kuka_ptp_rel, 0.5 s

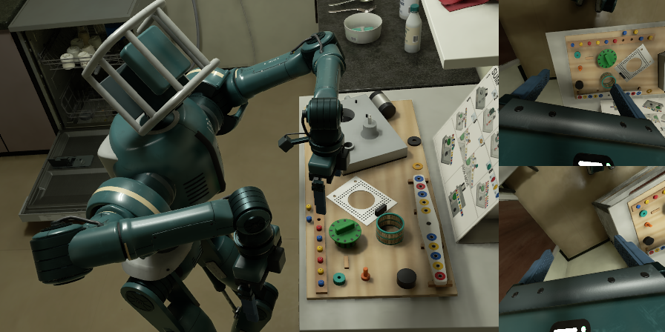R joints -17 131 34 108 -50 87 -144, 382 -294 338, 0 0 -100, 0 100 0, 110. L joints 113 16 -88 91 -68 98 -103, 417 10 310, 0 0 -100, 0 100 0, 110. Torso joints 441. Base. Camera 709 -884 1236, -35 66 -66, 92 36 -13

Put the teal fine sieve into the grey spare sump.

R: PTP_REL {A1 -0.20, A2 0.00, A3 -0.03, A4 -0.23, A5 -0.04, A6 -0.02, A7 -0.20}
L: PTP_REL {A1 -2.67, A2 1.66, A3 -0.12, A4 -1.15, A5 -2.32, A6 -0.61, A7 0.53}
SET_base({forward -0.1, left 0.6, turn_left 0.05})
